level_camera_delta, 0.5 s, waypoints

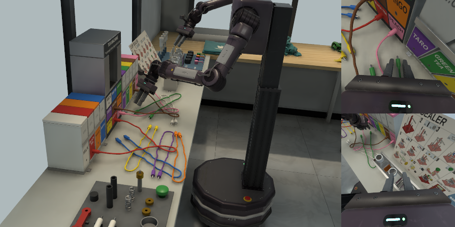R 73 606 2255, -50 74 -44, -67 0 75, 24. L -132 787 1737, -45 82 -35, -61 0 79, 24. Base. Camera 1620, 2 44 90, 100 -5 0

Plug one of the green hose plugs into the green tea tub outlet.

R500500500 L495531500500502500506 B500500500
